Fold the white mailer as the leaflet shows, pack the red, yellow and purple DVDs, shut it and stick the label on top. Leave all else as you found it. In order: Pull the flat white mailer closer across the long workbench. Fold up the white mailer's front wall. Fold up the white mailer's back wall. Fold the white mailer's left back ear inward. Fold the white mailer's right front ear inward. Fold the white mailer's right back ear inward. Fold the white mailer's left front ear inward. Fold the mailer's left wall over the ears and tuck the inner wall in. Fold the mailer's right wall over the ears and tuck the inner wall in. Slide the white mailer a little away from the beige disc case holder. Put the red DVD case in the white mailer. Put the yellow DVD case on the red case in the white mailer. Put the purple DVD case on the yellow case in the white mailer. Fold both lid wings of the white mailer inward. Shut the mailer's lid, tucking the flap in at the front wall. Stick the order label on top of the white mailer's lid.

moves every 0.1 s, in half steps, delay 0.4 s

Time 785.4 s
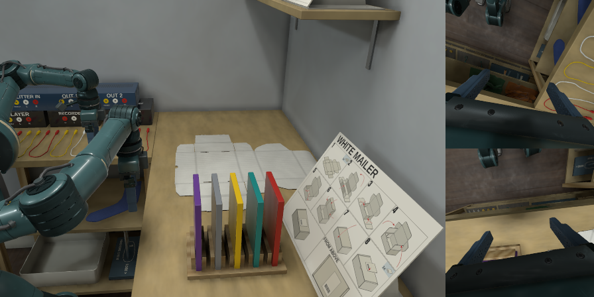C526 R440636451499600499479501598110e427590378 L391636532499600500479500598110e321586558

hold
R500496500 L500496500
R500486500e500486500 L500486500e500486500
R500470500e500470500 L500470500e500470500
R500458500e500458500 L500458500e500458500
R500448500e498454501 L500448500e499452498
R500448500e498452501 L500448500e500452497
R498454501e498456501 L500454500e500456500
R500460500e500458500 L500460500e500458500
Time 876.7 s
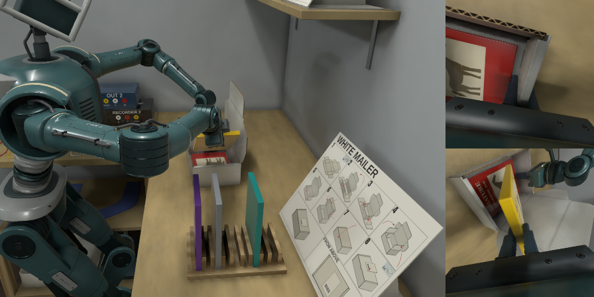C526 R496622518521560578489423562014e462578405 L483664575500600501483499598009e426575610

R495532541
R494528539
R495518524
hold
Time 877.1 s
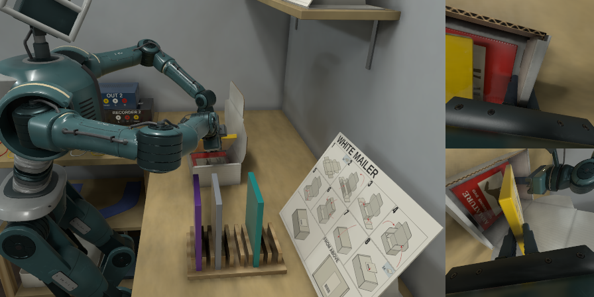C526 R494630529520558579489421560014e466581414 L483664575500600501483499598009e426575610

hold
hold
R501504504494500499516
R499506508489500498531
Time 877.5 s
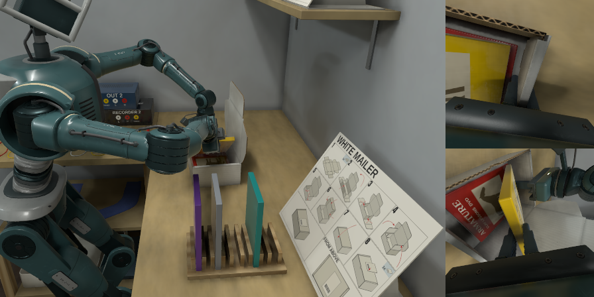C526 R493636537520558579489421561014e469586421 L483664575500600501483499598009e426575610

R498508507482500496500
R500510500476500495533
R500514497469500495500
R502518496466500495527
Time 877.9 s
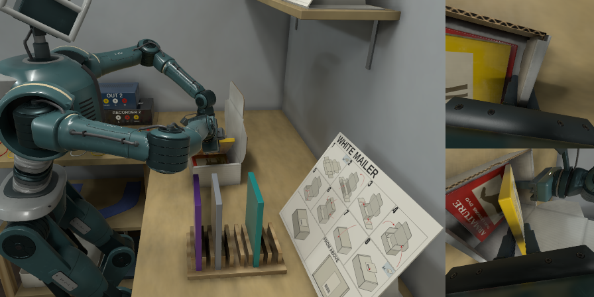C526 R493636537521560578489423562022e469586422 L483664575500600501483499598009e426575610

R500524497464500495500
R499528496462500493517
R499528496462500493500
R499532496462502493500
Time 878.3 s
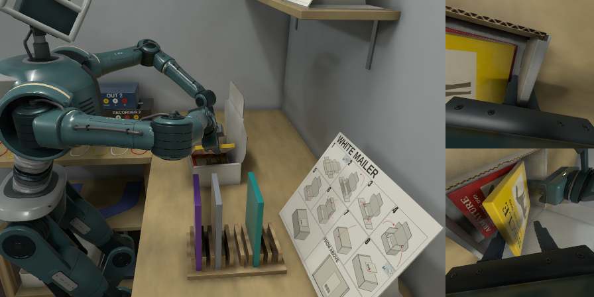C526 R493639537523572565486436576058e470581428 L483664575500600501483499598009e426575610

R501536494464502495500
R501542492464500495500
R503546488464500495500
R502538486465500493500e493494558
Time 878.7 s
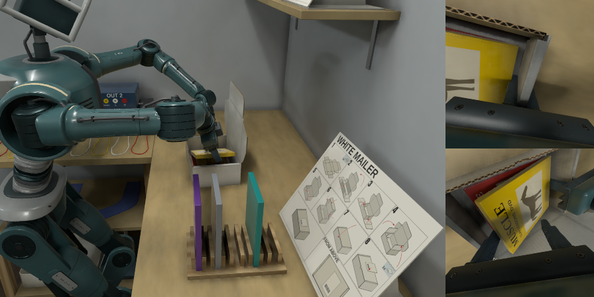C526 R493644536526584547484456588079e471576438 L483664575500600501483499598009e426575610

R500492487478500497500
R500438487492500499460
R501412474500506500460
R501414457500514500460
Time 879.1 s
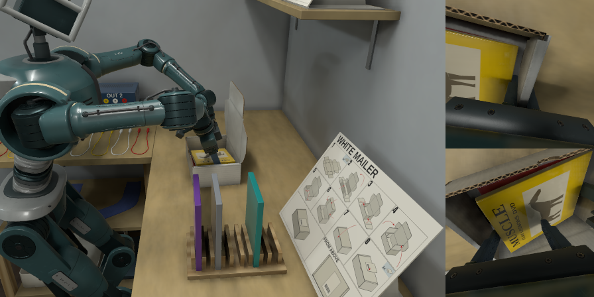C526 R493653534531593520483484597079e471575451 L483664575500600501483499598009e426575610

R504424425498526501462
R503434396498538501500
R502440379500546503500
R502442372498548504500e477456408
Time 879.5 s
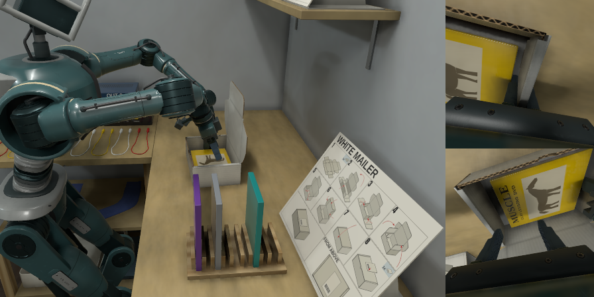C526 R494641530533594513485491598063e470568452 L483664575500600501483499598009e426575610

R501442370497548502500e469458408
R501442370497550502500e465466409
R501444370497550502500e462476411
R499446371497550502500e458480417
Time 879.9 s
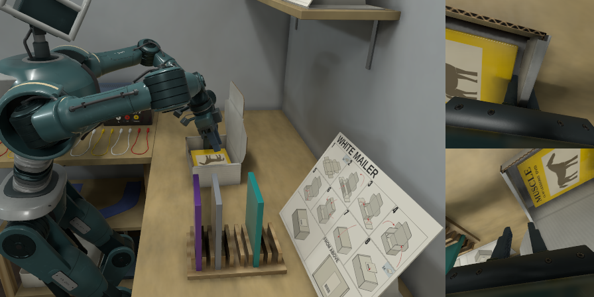C526 R494627508534594503512492599030e468558436 L483664575500600501483499598009e426575610

R494452378497552502500e456484423
R489460384498556504500e457490432
R481472390498560504500
R474480395495562504500
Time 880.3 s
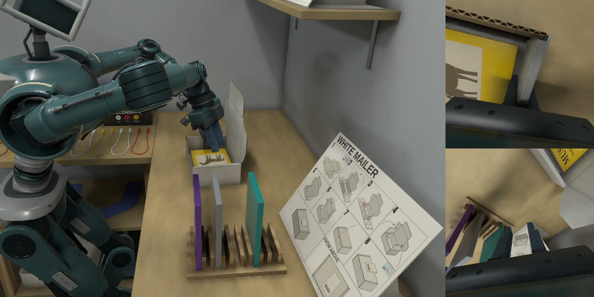C526 R495615482532594490545494589030e461551417 L483664575500600501483499598009e426575610

R469492401495564504500
R464500407495568504500
R462504411497568502500
R462504419497564502500e465512459
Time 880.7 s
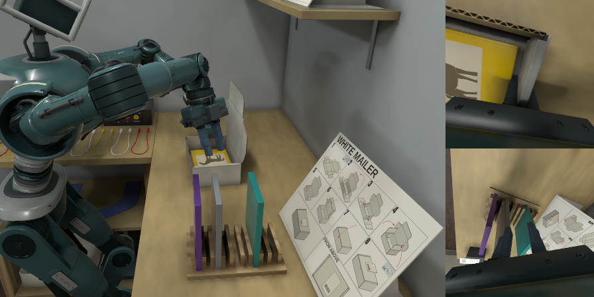C526 R492608458523595478577496564030e452549402 L483664575500600501483499598009e426575610

R475502449497540502500
R490500483498516501500
hold
hold
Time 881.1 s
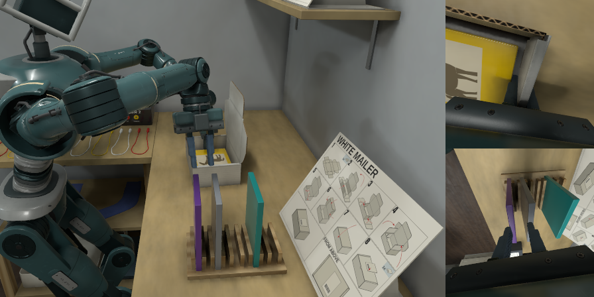C526 R484607439508594468598499522030e445551392 L483664575500600501483499598009e426575610

R501524492
R500546483
R499554478
R501550482
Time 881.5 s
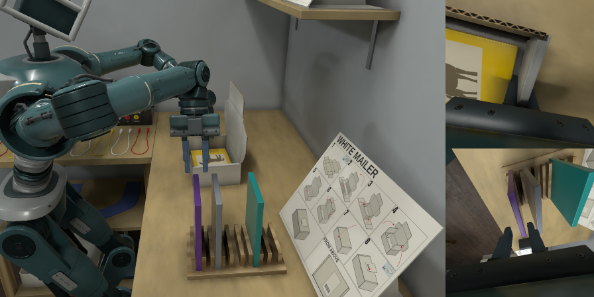C526 R482607435503594466600500509030e442552389 L483664575500600501483499598009e426575610

R502550483
R501546484
R502528489
R500510497
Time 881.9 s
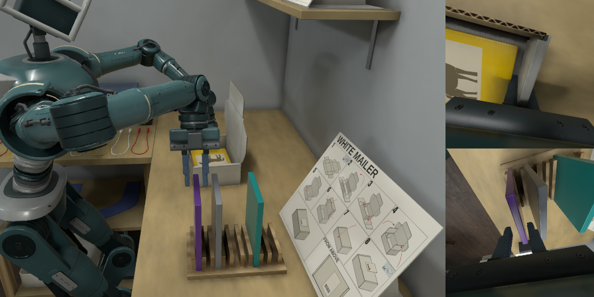C526 R482614432503594466600500510030e441556386 L483664575500600501483499598009e426575610

R500500500
R500500500500500500480
hold
hold
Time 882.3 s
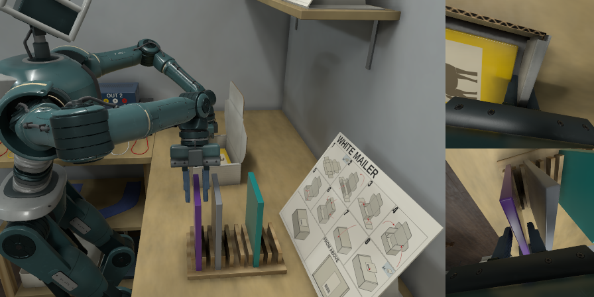C526 R482623429503594466600500510030e441560384 L483664575500600501483499598009e426575610

hold
hold
hold
hold
hold
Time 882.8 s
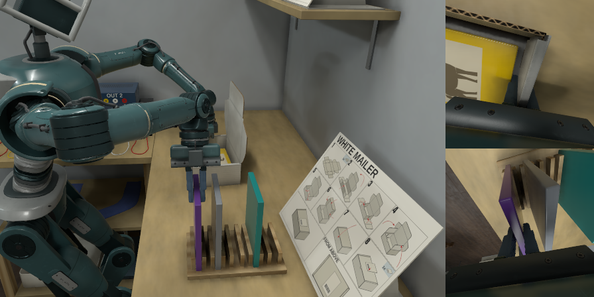C526 R482623429503594466600500510016e441560384 L483664575500600501483499598009e426575610

R499468508
R499438518e500466513
R495434541
R492450563
R492470590
R491482612
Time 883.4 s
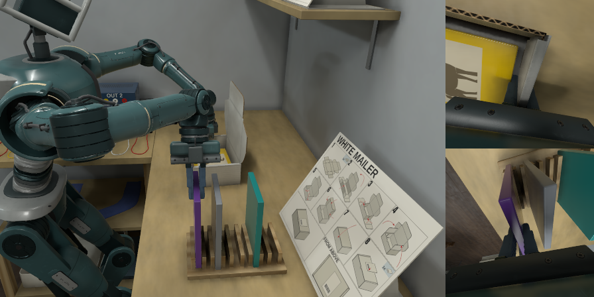C526 R482619430503594466600500510014e441560385 L483664575500600501483499598009e426575610

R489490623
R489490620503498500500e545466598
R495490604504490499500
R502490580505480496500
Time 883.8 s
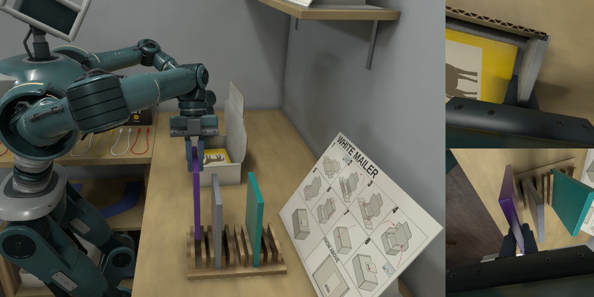C526 R481610445503594466600500510014e446551393 L483664575500600501483499598009e426575610

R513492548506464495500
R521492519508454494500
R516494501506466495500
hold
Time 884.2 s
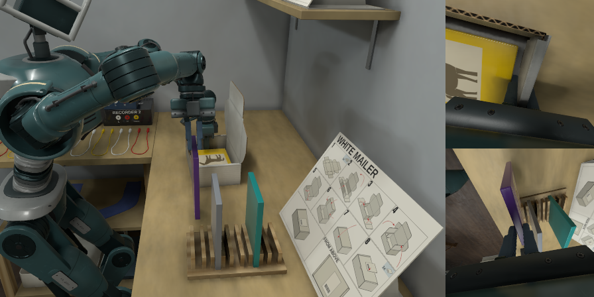C526 R479608468505594467599499514009e455544413 L483664575500600501483499598009e426575610

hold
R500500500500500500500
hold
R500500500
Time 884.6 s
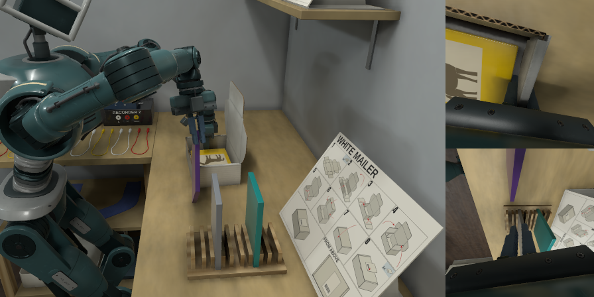C526 R482607472515595474593495537009e456544414 L483664575500600501483499598009e426575610

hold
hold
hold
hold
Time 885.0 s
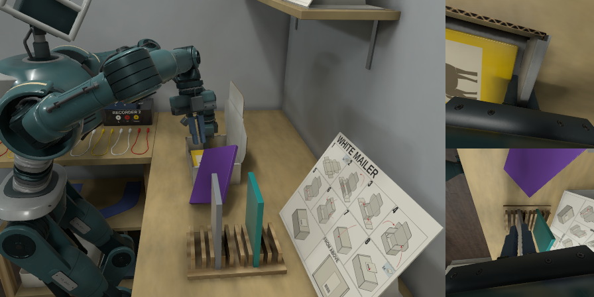C526 R482607472516595474592495538009e456545413 L483664575500600501483499598009e426575610

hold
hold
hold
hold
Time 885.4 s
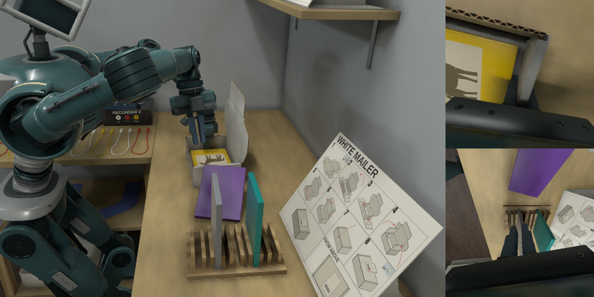C526 R482607472516595474592495538009e456545413 L483664575500600501483499598009e426575610

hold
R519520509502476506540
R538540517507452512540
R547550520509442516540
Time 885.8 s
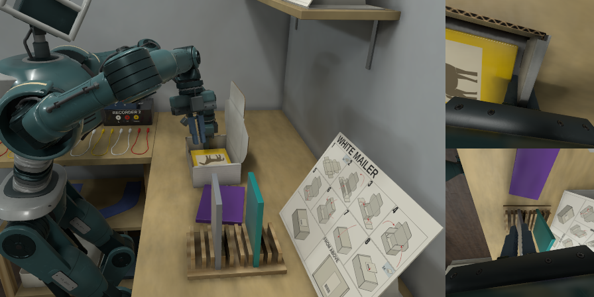C526 R482607472516595474592495538009e456545413 L483664575500600501483499598009e426575610

R546548518509442516540
R546548518508440514540
R546548518508440514540
R546552518508444514540
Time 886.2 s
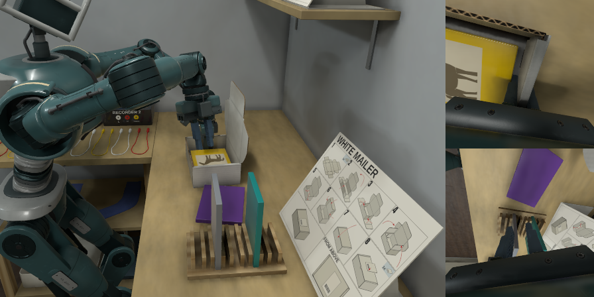C526 R485611474516596478585498553024e458548413 L483664575500600501483499598009e426575610

R545558517507450512500e519536519
R546566515506458511500
R548572511504466509500
R552580509505474506500
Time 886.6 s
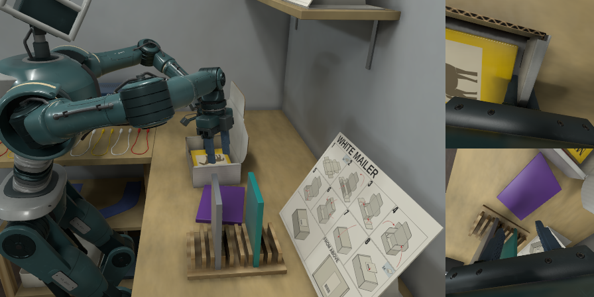C526 R495621477511599490556502583060e462557413 L483664575500600501483499598009e426575610

R552584506504478505500
R552586506502480503500
R550584507502482503500
R536576505501488502500
